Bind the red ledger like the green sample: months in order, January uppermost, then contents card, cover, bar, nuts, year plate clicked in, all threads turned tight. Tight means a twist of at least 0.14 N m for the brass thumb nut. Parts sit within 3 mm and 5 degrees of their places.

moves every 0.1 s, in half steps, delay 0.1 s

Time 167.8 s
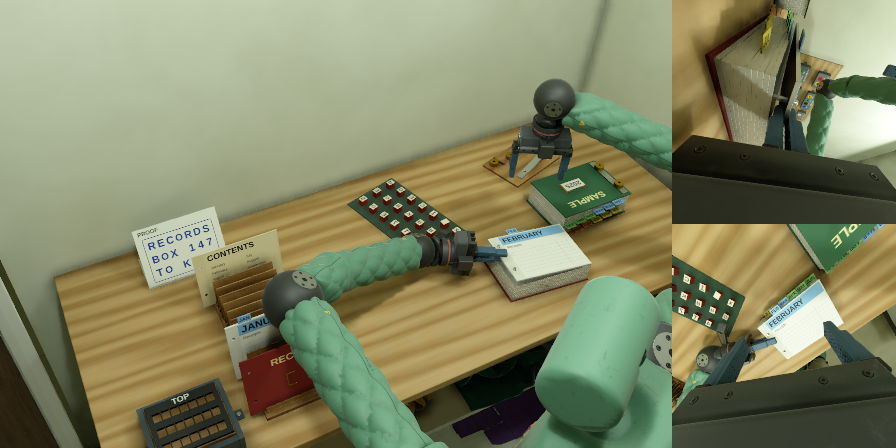C544 R619784583500600500600500491102e731768541 L605827560600506499506400503005e480766471

L499498497501500498505
hold
L500498496
hold
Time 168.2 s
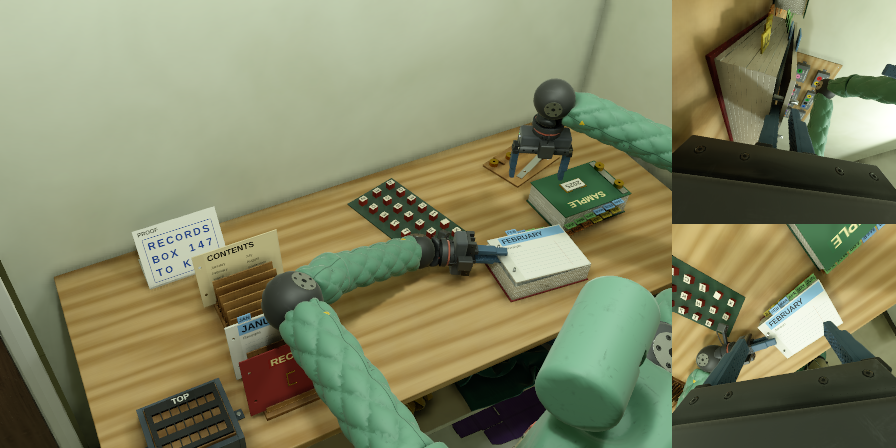C544 R619784583500600500600500491102e731768541 L605827560600505499505400502009e480767471

hold
hold
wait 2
L478496491
L458494482500500500506e483494488
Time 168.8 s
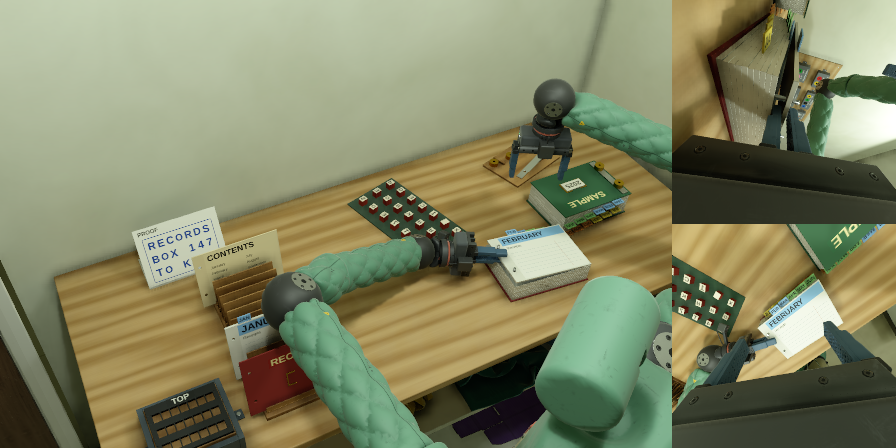C544 R619784583500600500600500491102e731768541 L603828560600505499505400502009e479766471

L442486478502500501500
L444476474504500502500
L442462473507500503500
L439446470511500505500e462458466
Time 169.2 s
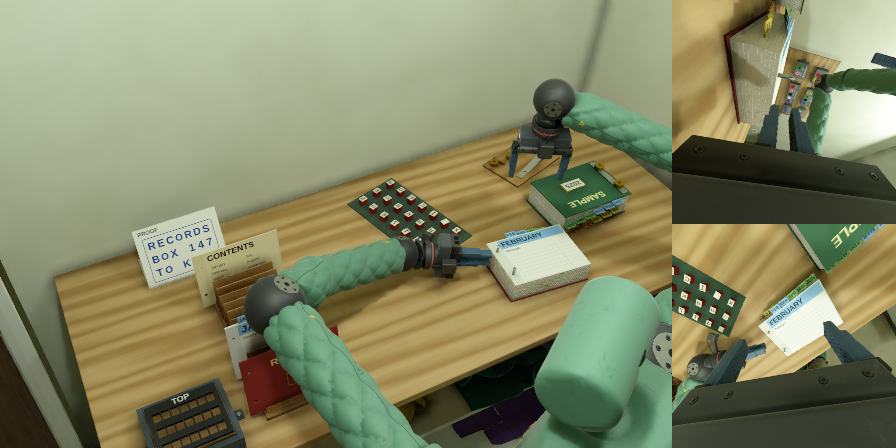C544 R619784583500600500600500491102e731768541 L591824555600507499507400500015e470761464

L427438462517500505500e454446454
L418440457519500506500
L412442456521500507500
L410442455520500509500e449454437
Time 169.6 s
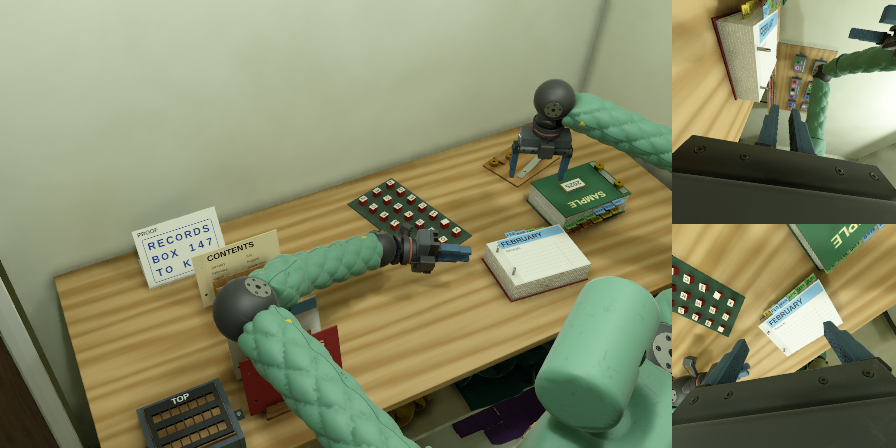C544 R619784583500600500600500491102e731768541 L575811547599511501511402487015e458749451

L411448453520500509500e453456437
L411452453521500507500e458460436
L408454455523500508500
L408456455522500509500
